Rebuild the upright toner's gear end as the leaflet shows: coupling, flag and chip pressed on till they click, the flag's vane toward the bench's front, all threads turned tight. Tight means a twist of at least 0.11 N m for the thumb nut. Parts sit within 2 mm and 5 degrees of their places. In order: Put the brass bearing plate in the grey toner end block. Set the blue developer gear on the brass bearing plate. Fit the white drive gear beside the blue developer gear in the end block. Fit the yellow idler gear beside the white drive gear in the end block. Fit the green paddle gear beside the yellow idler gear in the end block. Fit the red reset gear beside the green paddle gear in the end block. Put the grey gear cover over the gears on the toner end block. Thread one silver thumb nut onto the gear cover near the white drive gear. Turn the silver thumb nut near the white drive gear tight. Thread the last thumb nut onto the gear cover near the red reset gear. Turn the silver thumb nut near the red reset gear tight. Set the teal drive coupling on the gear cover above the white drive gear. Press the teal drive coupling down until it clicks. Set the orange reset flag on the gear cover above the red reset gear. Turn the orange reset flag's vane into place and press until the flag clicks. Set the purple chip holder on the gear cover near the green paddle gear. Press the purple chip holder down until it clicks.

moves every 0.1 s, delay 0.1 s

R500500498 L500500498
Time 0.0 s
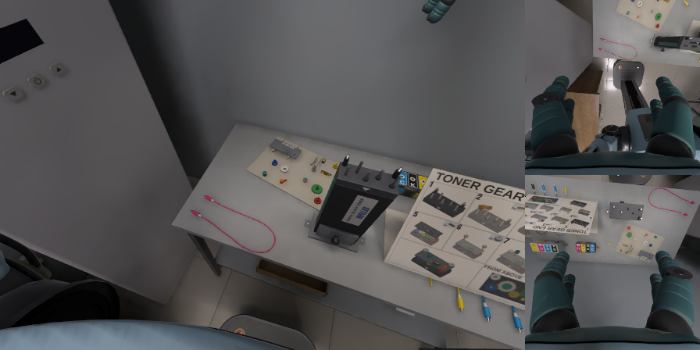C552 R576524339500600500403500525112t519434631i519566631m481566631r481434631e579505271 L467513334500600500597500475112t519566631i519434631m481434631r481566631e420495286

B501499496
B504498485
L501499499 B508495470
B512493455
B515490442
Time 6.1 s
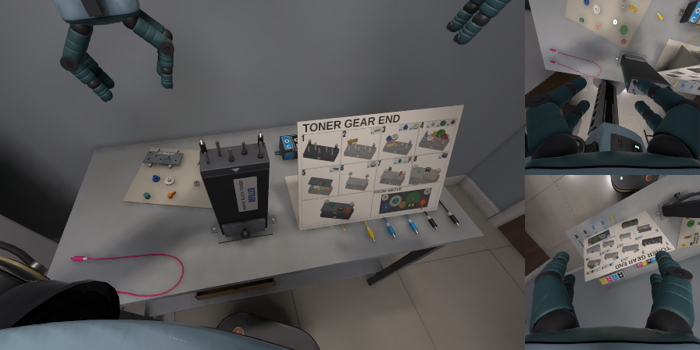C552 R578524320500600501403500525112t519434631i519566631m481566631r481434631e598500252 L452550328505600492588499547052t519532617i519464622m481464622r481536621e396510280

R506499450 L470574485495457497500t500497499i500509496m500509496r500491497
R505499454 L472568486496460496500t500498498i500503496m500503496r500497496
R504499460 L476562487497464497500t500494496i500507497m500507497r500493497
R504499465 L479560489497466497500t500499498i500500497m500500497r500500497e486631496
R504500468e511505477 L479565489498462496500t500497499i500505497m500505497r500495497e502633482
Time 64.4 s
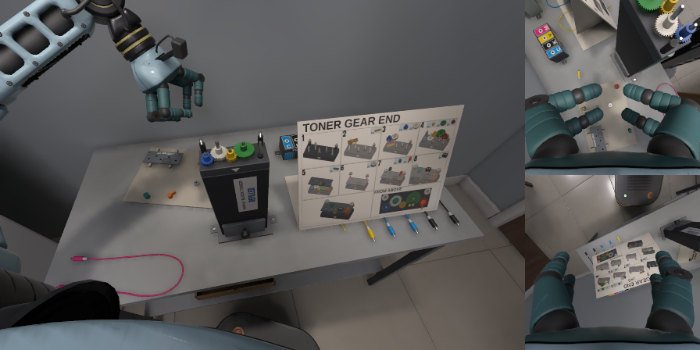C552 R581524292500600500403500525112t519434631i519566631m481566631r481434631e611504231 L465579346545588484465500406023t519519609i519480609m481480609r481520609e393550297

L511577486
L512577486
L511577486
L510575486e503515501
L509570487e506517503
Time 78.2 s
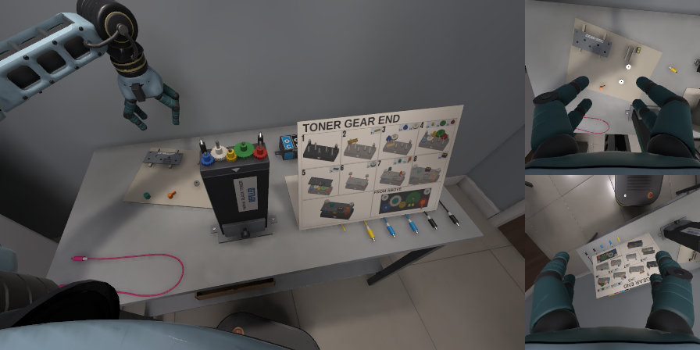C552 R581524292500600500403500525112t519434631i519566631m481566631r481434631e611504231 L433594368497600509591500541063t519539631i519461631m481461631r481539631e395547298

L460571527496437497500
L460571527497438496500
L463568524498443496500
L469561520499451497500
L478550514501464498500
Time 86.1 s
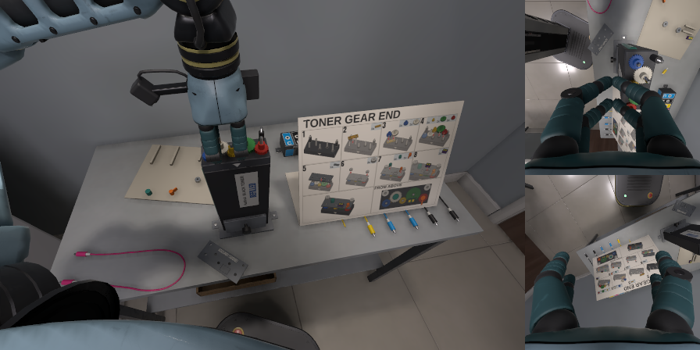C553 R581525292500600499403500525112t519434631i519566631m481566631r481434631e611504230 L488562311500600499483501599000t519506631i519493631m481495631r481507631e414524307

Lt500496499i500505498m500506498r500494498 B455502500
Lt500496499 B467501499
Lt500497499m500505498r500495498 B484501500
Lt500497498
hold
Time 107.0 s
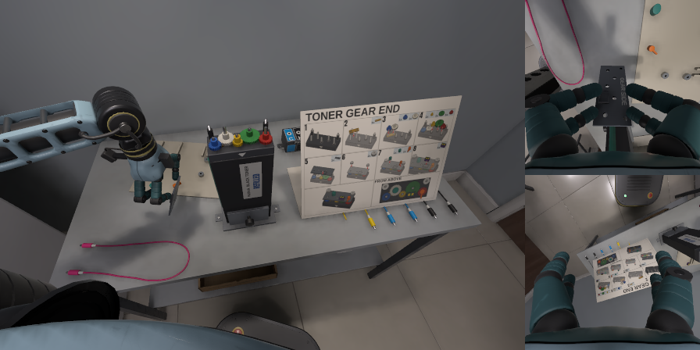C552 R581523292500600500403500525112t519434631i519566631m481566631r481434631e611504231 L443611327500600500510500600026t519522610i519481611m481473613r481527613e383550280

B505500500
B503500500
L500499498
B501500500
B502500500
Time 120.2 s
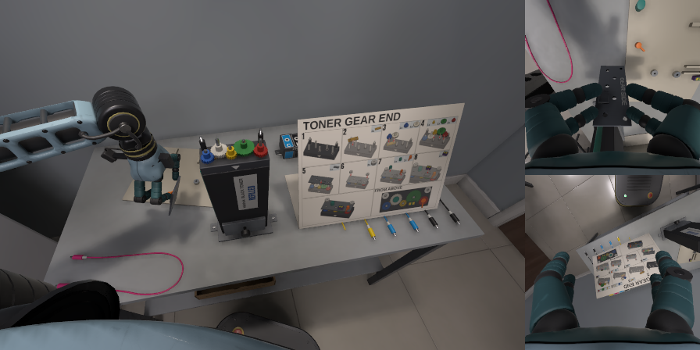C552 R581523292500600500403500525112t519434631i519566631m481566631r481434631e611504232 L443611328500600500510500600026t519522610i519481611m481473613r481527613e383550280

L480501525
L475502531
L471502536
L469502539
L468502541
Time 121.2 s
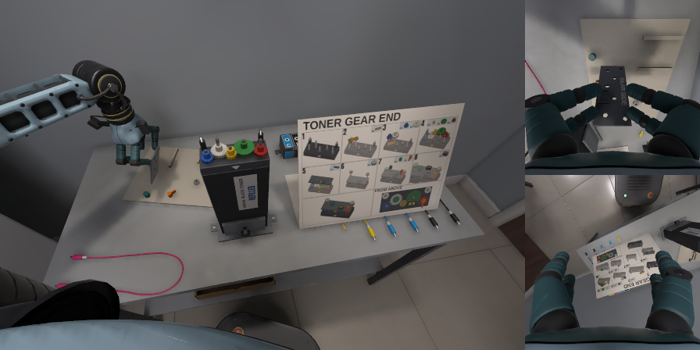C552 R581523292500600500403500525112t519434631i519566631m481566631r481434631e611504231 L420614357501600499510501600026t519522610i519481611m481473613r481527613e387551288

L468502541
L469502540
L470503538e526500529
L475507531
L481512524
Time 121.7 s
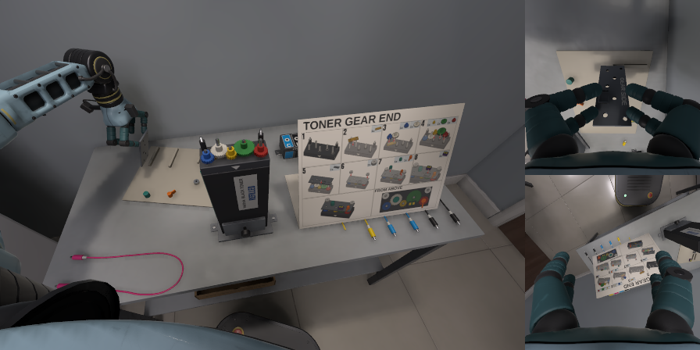C552 R581523292500600500403500525112t519434631i519566631m481566631r481434631e611504231 L407615375502600499510501600026t519522610i519481611m481473613r481527613e396552299

L489515514
L495514506
L502511501
L507508499
L511505498
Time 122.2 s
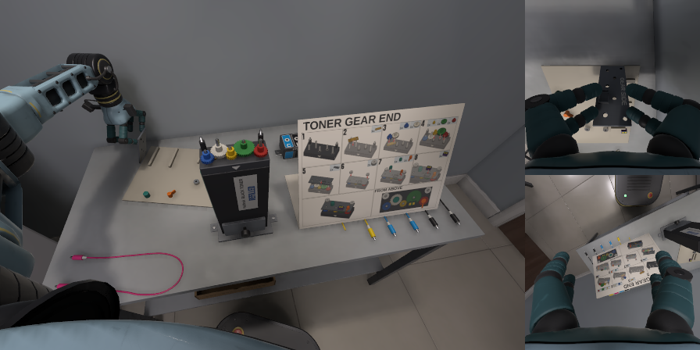C552 R581523292500600500403500525112t519434631i519566631m481566631r481434631e611504231 L401621381501600500510500600026t519522610i519481611m481473613r481527613e403554305

L512504498
L514505498
L516507498
L518508497
L519510497
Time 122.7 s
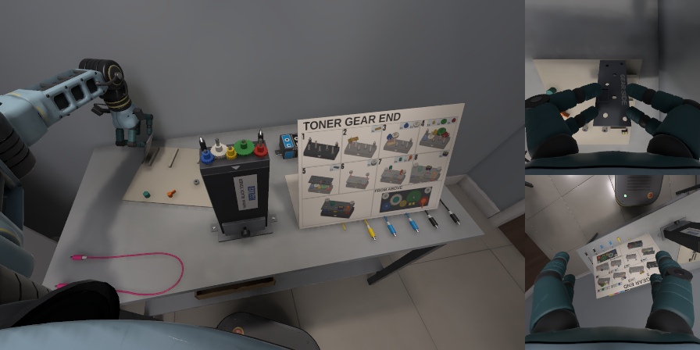C552 R581523292500600500403500525112t519434631i519566631m481566631r481434631e611504231 L407624381500600500510500600026t519522610i519481611m481473613r481527613e403555305

L518512497
L518513497t500493495i500507493m500512492r500488492
L516514497t500491495i500508493r500490494
L515515497t500495500i500505500m500505501r500495501
L513515498t500497502i500502503m500502503r500498503
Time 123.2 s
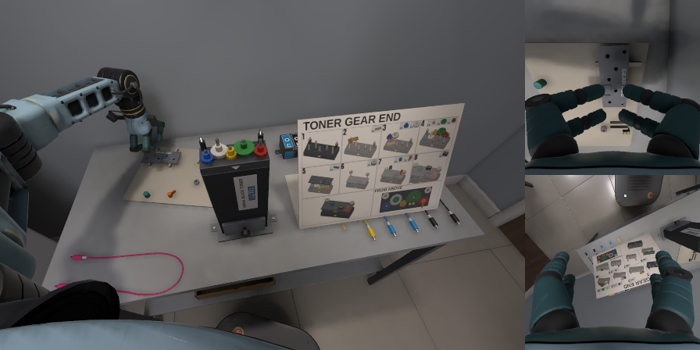C552 R581523292500600500403500525112t519434631i519566631m481566631r481434631e611504231 L415630380500600500510500600013t519516607i519486605m481487605r481513605e404557306

L512515498t500497502i500502503m500501503r500498503
L510515498t500496500i500504501m500504501r500496501
L508515498t500495501i500505501m500504501r500496501
L506514498t500495500i500505500m500504500r500495500
L505513498t500495500i500505500m500505500r500495500
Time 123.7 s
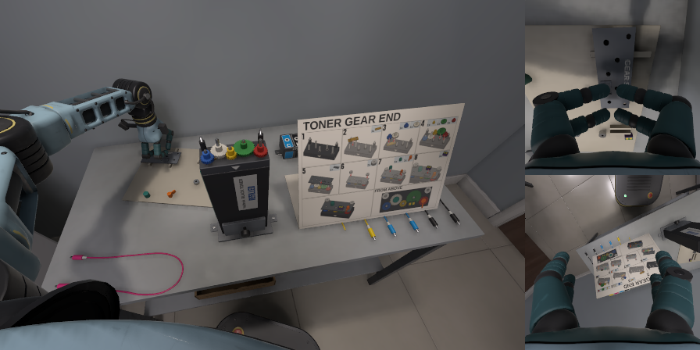C552 R581523292500600500403500525112t519434631i519566631m481566631r481434631e611504231 L419636380500600500510500600005t519511609i519490609m481490609r481509609e406559307

L504512498t500495500i500504500m500505500
L503510499t500499499i500502498m500502498r500498498
L502508499t500498499i500503498m500503498r500497498
L501506499r500496498
L501504499
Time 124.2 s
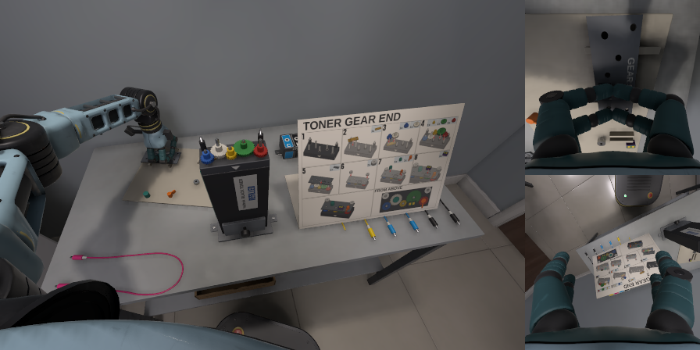C552 R581523292500600500403500525112t519434631i519566631m481566631r481434631e611504231 L421642380500600500510500600000t519507609i519494609m481493609r481506609e408562308

L501502499
hold
L500500499
hold
Lr500498498
hold
L500498499t500499499m500502498
L497489500
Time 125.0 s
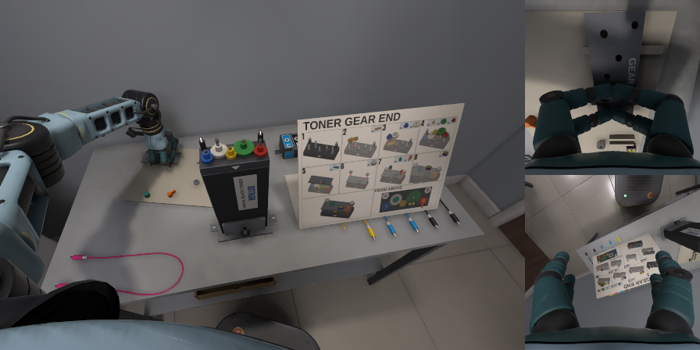C552 R581523292500600500403500525112t519434631i519566631m481566631r481434631e611504231 L421643380500600500510500600000t519506609i519494609m481493609r481506609e408562308

L494480501500499500500
L488476502500498500500r500498498
L484480503500497500500t500499499
L486488503
hold
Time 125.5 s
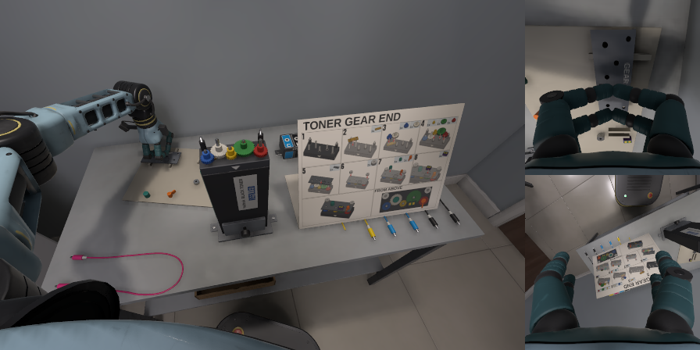C552 R581523292500600500403500525112t519434631i519566631m481566631r481434631e611504231 L417637381500600500508500600000t519507609i519494609m481493609r481506609e406560308

Li500502499
Lt500499499
Lm500501499r500499499
Li500501499
Lt500505506i500497504m500495507r500503504
Lt500523520i500477520m500477520r500524520
Lt500545524i500453524m500454524r500547524
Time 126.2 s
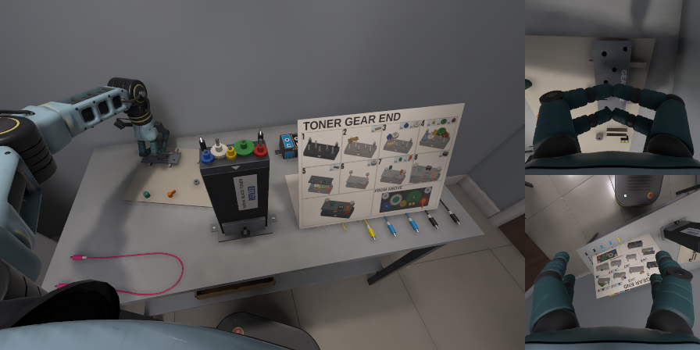C552 R581523292500600500403500525112t519434631i519566631m481566631r481434631e611504231 L415635381500600500507500600000t519508610i519493610m481492610r481507610e407559308

Lt500552514i500449517m500450516r500552517
Lm500464505
hold
Lt500506498i500488497m500489497r500511497
Lt500502499i500493498
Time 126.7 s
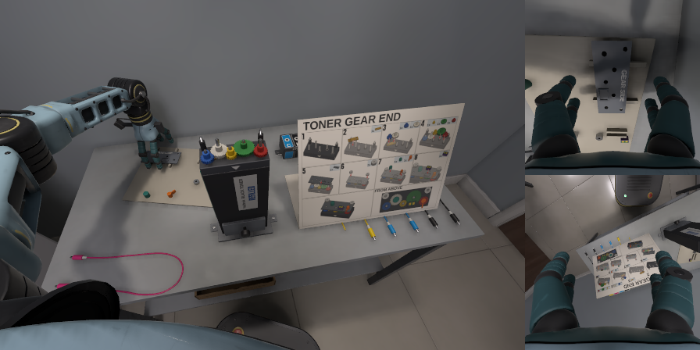C552 R581523292500600500403500525112t519434631i519566631m481566631r481434631e611504231 L415635381500600500507500600110t519565632i519440633m481439633r481561633e407559308

Lt500494500i500503499m500503499r500497499
L501505498t500488500i500511499m500511499r500489499
L501511497t500488500m500511500r500489500
L501515497t500489499i500510499m500511499r500489499
L500513498t500489500i500511500m500511500r500489500
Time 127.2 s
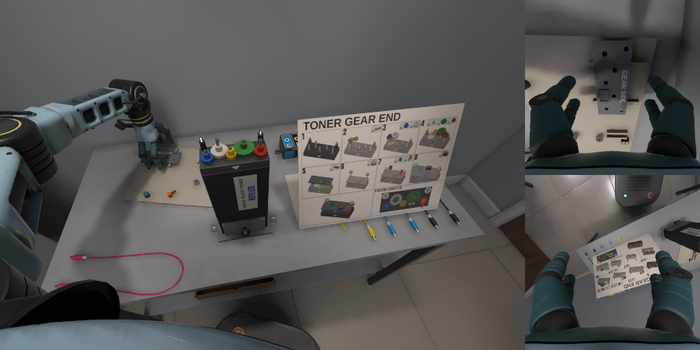C552 R581523292500600500403500525112t519434631i519566631m481566631r481434631e611504231 L416638381500600500507500600093t519554631i519446631m481445631r481555631e407561308

L500509499t500489500i500512500m500511500r500489500
L500504499500500501500t500498500i500502500m500501500r500499500
Lt500496500i500507500m500507500r500493500
Lt500496500i500505500m500504500r500496500
hold
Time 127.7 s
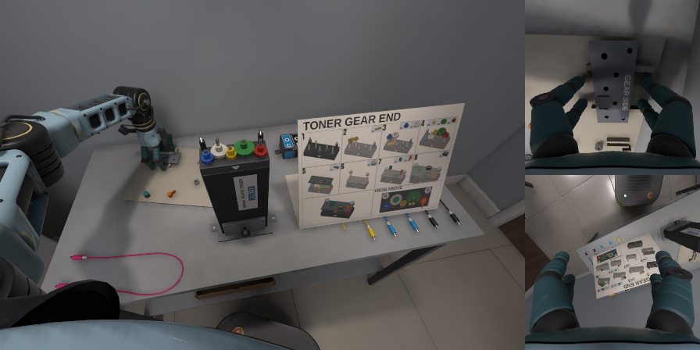C552 R581523292500600500403500525112t519434631i519566631m481566631r481434631e611504231 L416641381500600500507500600071t519543631i519456631m481456631r481544631e408562308

Lt500495500i500505500m500505500r500495500
Lt500495500i500505500
Lt500495500i500505500m500505500r500495500
Lt500495500i500505500m500505500r500495500
Lt500495500i500505500m500505500r500495500
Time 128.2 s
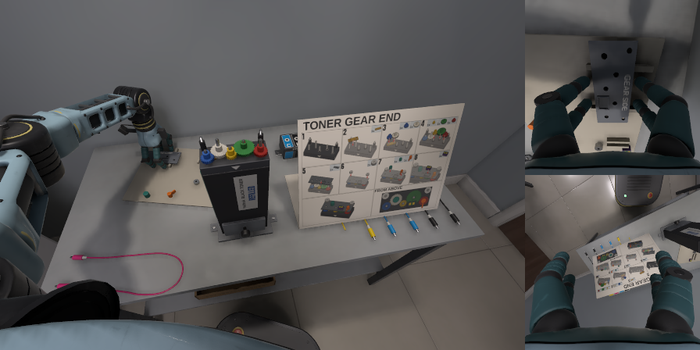C552 R581523292500600500403500525112t519434631i519566631m481566631r481434631e611504231 L416641381500600500507500600056t519536631i519464631m481462631r481538631e408562308

Lt500495500i500505500m500505500r500495500
Lt500495500i500505500m500505500r500495500
Lt500500499i500501500m500505500r500495500
Lt500501500m500501500r500495500
Lt500494499i500508499m500507499r500493499
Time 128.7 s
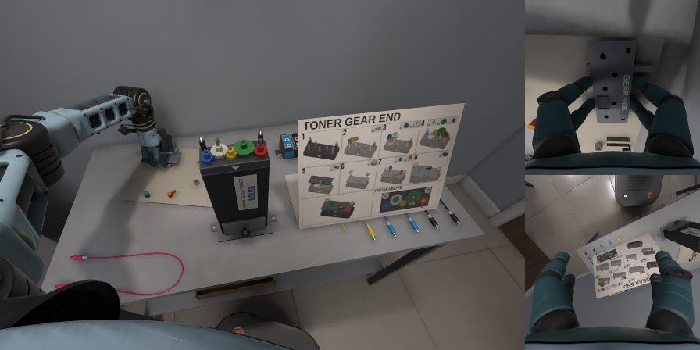C552 R581523292500600500403500525112t519434631i519566631m481566631r481434631e611504231 L416641381500600500507500600050t519533631i519466631m481467631r481533632e408562308

Lt500488498i500516497m500515497r500486497
Lt500485496i500522494m500522494r500479494
Lt500486497
Li500522495
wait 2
L501488499
L502475498
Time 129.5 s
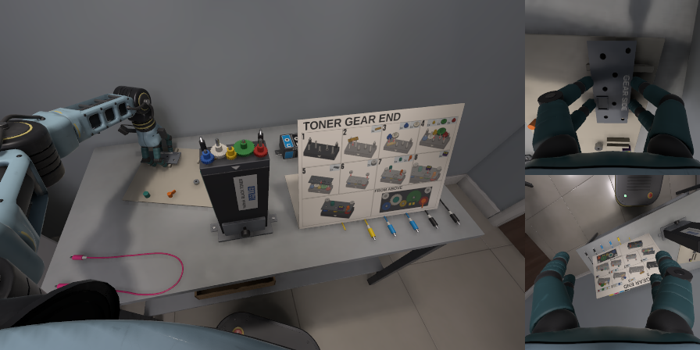C552 R581523292500600500403500525112t519434631i519566631m481566631r481434631e611504231 L416641381500600500507500600046t519530631i519468631m481468631r481531631e408562308

L506461493500499500500
L512453487
L521449480500498500500
L528447475500497499500
L532447471499496499500
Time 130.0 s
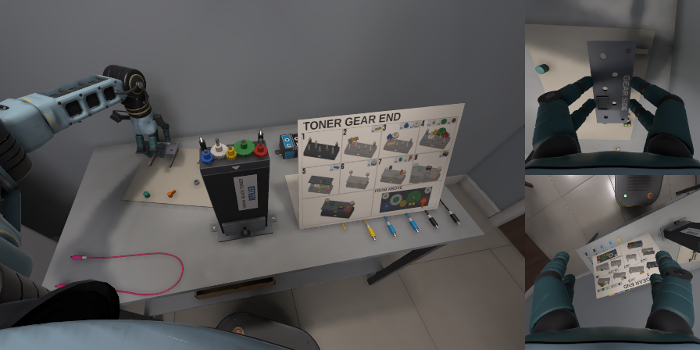C552 R581523292500600500403500525112t519434631i519566631m481566631r481434631e611504231 L420624377499600501505499600046t519530631i519468631m481468631r481531631e401555304

L533447469
Re500501501 L533447469499497500500e491483491
L533447470499497500500e495484495
L533447470499496500500e498483497
L533447470e500486499
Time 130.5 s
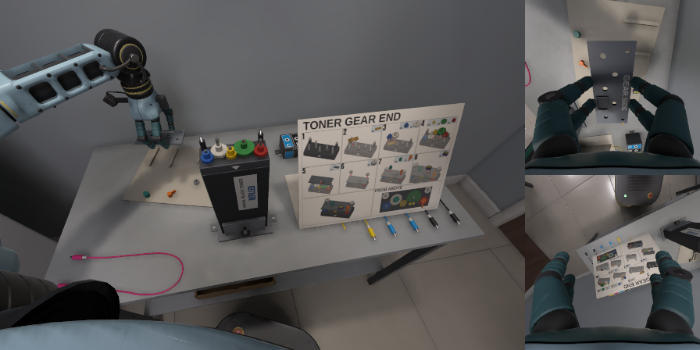C552 R581523292500600500403500525112t519434631i519566631m481566631r481434631e611504231 L436599363500600501500499600046t519530631i519468631m481468631r481531631e394547298

L533447469498497500500
L534447469498497500500
L534447470498496500500
L534447470499497499500
L534447470499497499500
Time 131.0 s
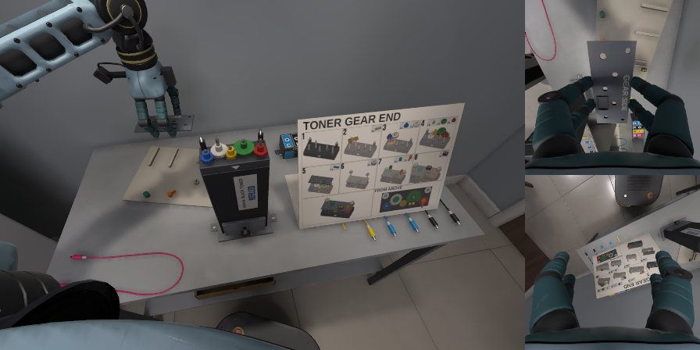C552 R581523292500600500403500525112t519434631i519566631m481566631r481434631e611504232 L448579352499600501495499600046t519530631i519468631m481468631r481531631e395542298

L534448469499497499500
L536452467499496500500e518477511
L539457464499496500500e520471509
L544466460499496500500e521467506
L547475457499497500500e522467505
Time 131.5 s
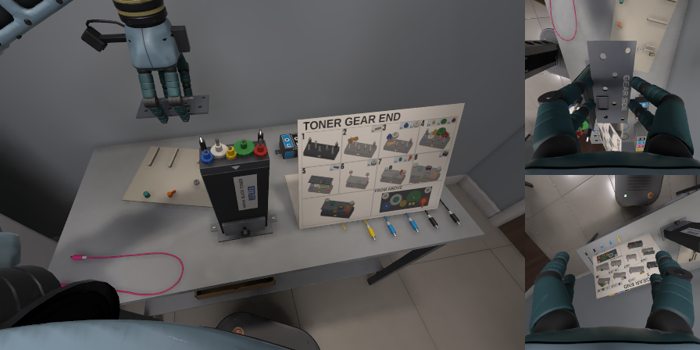C552 R581523292500600500403500525112t519434631i519566631m481566631r481434631e611504231 L466557337500600501489499599046t519530631i519468631m481468631r481531631e403530303

L550487455499497500500e524473507
L550496454499497499500e527479509
L550503454499497499500e529483510
L546508457499497499500
L534513468
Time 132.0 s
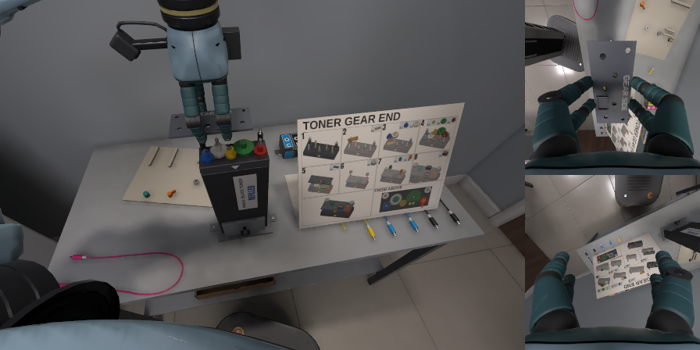C552 R581523292500600500403500525112t519434631i519566631m481566631r481434631e611504232 L485554320499600501485499599046t519530631i519468631m481468631r481531631e412522305

L520516481
L508514491
L502509496
L500504498
hold
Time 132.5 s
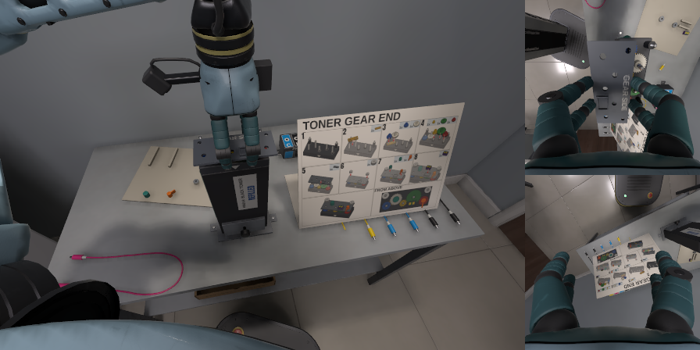C552 R581523292500600500403500525112t519434631i519566631m481566631r481434631e611504232 L492560313500600500484500599046t519530631i519468631m481468631r481531631e417520308

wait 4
L499500499
hold
L499500499
hold
hold
L497500506
L495500513
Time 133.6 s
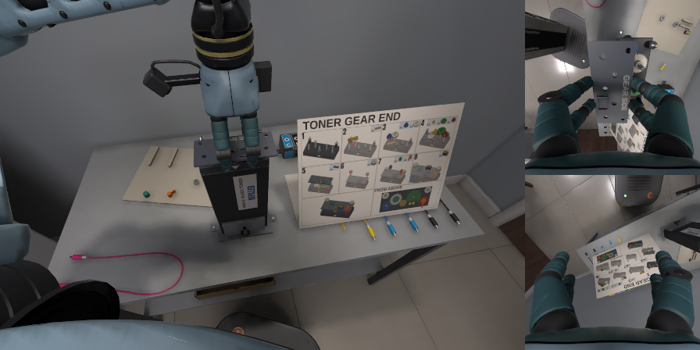C552 R581523292500600500403500525112t519434631i519566631m481566631r481434631e610504232 L492560313500600500484500599046t519530631i519468631m481468631r481531631e417521308

L493500521500499500500
L492500523
L494503519
L496506511
L498506504
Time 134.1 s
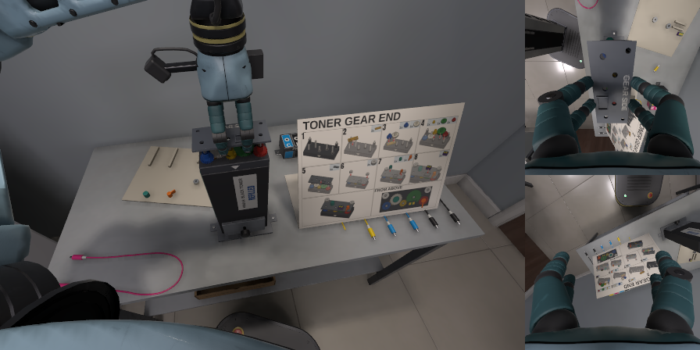C552 R581523292500600500403500525112t519434631i519566631m481566631r481434631e611504231 L489561322500600500483500599046t519530631i519468631m481468631r481531631e416523308

hold
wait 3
L500500499
L500501499
L500503499
L499505499
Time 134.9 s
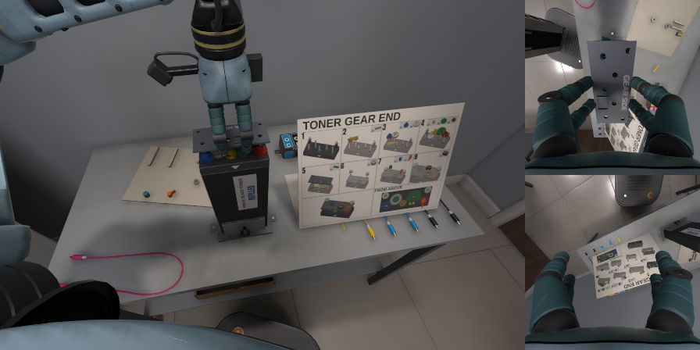C552 R581523292500600500403500525112t519434631i519566631m481566631r481434631e610504232 L489562322500600500483500599046t519530631i519468631m481468631r481531631e416523308

L499505499
L499505499
L500505499
L500506499
L500506499
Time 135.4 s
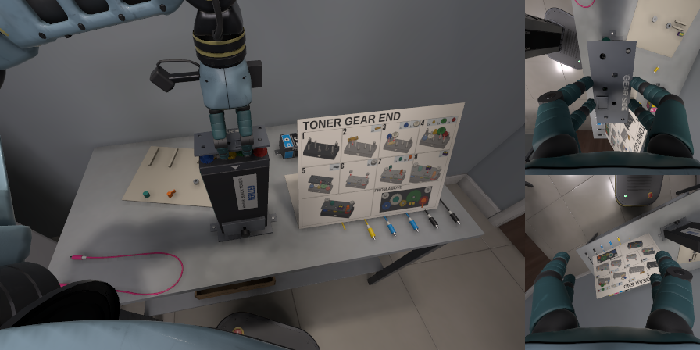C552 R581523292500600500403500525112t519434631i519566631m481566631r481434631e611504232 L489565322500600500483500599046t519530631i519468631m481468631r481531631e415524309

L499505499
L499503499
hold
hold
Lt500490498i500517496m500516496r500485497
Lt500497499i500506499m500505499r500495499
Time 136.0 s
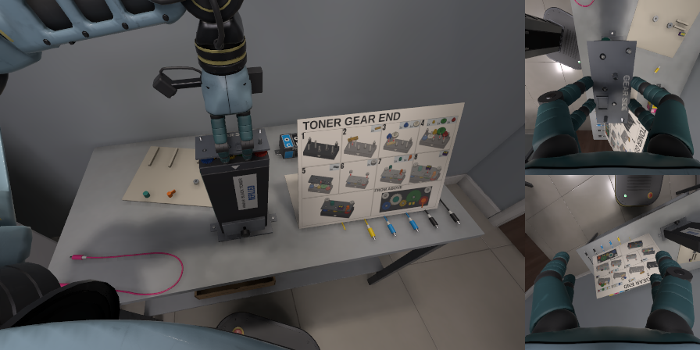C552 R581523292500600500403500525112t519434631i519566631m481566631r481434631e611504232 L489566322500600500483500599049t519531630i519467631m481467631r481532631e415525309

Lt500501500i500499500m500499500r500501500
Lt500503500i500497500m500497500r500503500
Lt500505500i500495500m500495500r500505500
Lt500507500i500494500m500494500r500506500
Lt500505500i500497500m500496500
Lm500499500
L500498499r500501500
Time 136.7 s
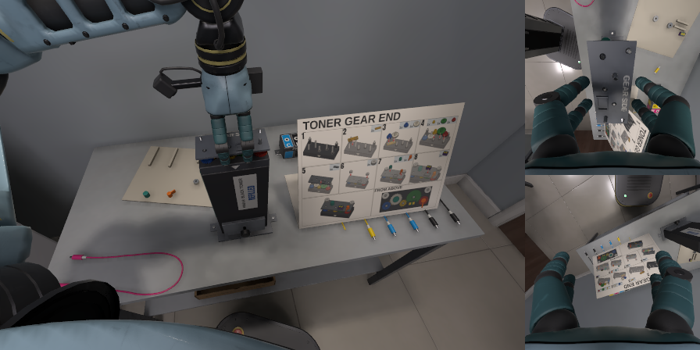C552 R581523292500600500403500525112t519434631i519566631m481566631r481434631e610504232 L489567322500600500483500599061t519538631i519462631m481462631r481538631e415525309

L500489499
L499478500500501500500t500496500i500504500m500504500r500496500
L493468507500503499500i500506500m500506500r500494500
L486465517500506498500t500496500i500504500m500504500r500496500
L472475533500512497500t500488500i500512500m500512500r500488500
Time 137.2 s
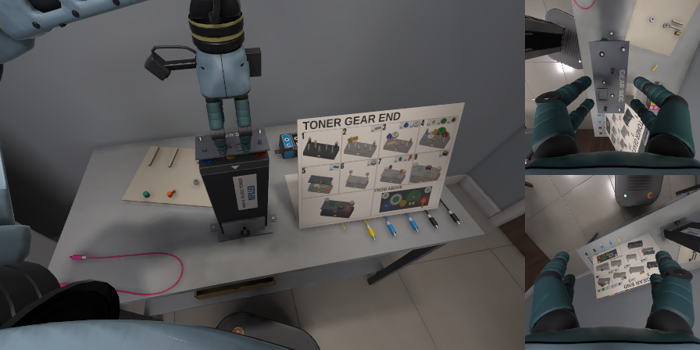C552 R581523292500600500403500525112t519434631i519566631m481566631r481434631e610504232 L487557325501600500486500599053t519535631i519466631m481466631r481534631e415523308

L462493547501518496500t500488500i500512500m500512500r500488500e481511494
L459522550500523495500t500492500i500508500m500508500r500492500
L463546545500526494500t500497500i500507499m500507499r500493499
L469564537500527493500t500497500i500504500m500503500r500497500
L473571532500526494500t500496499i500507498m500507498r500493498
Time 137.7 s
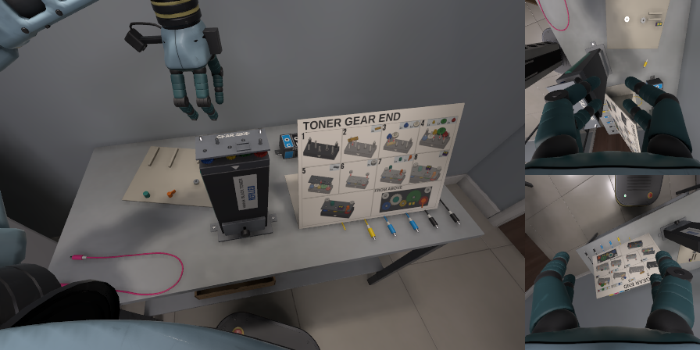C552 R581523292500600500403500525112t519434631i519566631m481566631r481434631e611504231 L473567344509600497518501598030t519523631i519478631m481478631r481522631e406532306

L475574529500525494500t500498500i500501500m500501500r500499500
L476575529499524494500t500496499i500506498m500507498r500493498
L477576529499524494500t500502501i500499501m500498501r500502501e498524502
L476576529499524495500t500501501i500498501
L477575529498524495500
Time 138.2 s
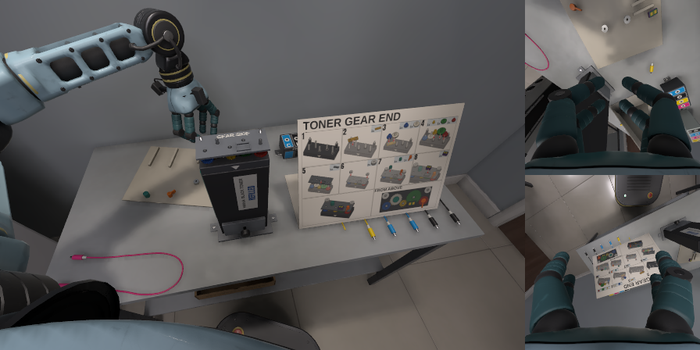C552 R581523292500600500403500525112t519434631i519566631m481566631r481434631e611504231 L464595355515598490550501587023t519521631i519481630m481481630r481519630e403543305

L477574528498524495500
L479572525498522496500
L482566520499518497500
L489552513500512498500
L494536506
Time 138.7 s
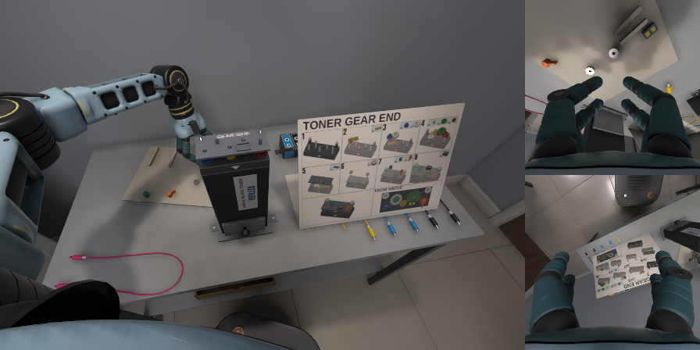C552 R581523292500600500403500525112t519434631i519566631m481566631r481434631e611504231 L455625366517596480574501567026t519521631i519479631m481479631r481521631e410554310

L498521502
L500511500
hold
L500501499
hold
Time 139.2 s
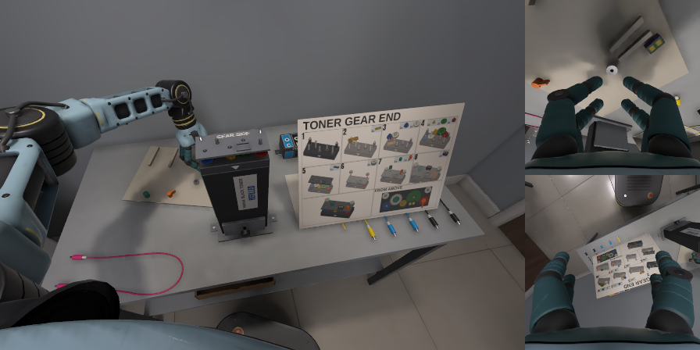C552 R581523292500600500403500525112t519434631i519566631m481566631r481434631e611504231 L454633368517597480577500564026t519521631i519479631m481479631r481521631e413559312

hold
L499506500
L499514500
L499519500
L499517499
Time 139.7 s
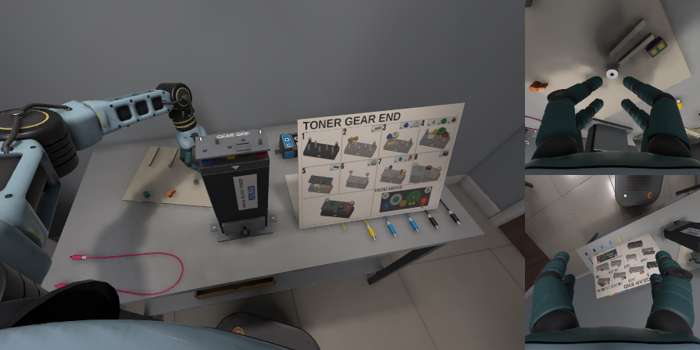C552 R581523292500600500403500525112t519434631i519566631m481566631r481434631e611504231 L454636368517597480577500564026t519521631i519479631m481479631r481521631e414559312

L500511499
hold
L500501499
Lt500495500i500505500m500505500r500495500
hold
